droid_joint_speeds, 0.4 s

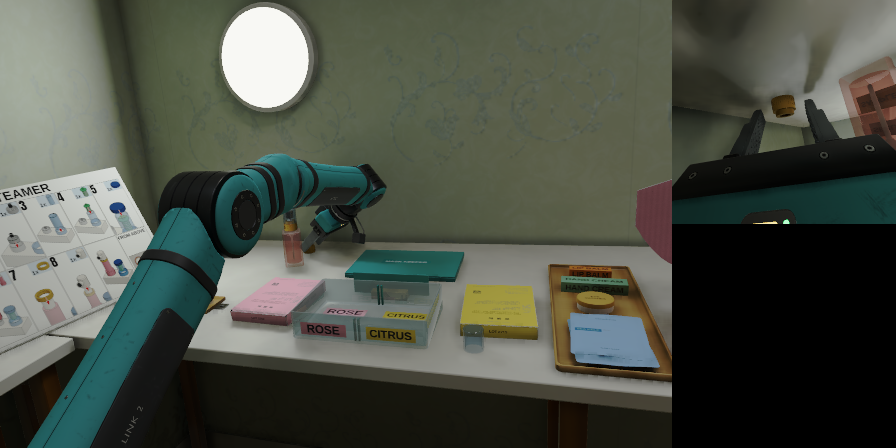R joints 65 47 55 49 76 -94, 641 -873 786, 70 22 -68, -30 96 0, 54. Camera -427 -98 1168, 75 -61 -25, -64 -76 -9

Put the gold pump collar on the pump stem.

[0.00, 0.00, 0.00, 0.00, -0.01, 0.00, 0.51]
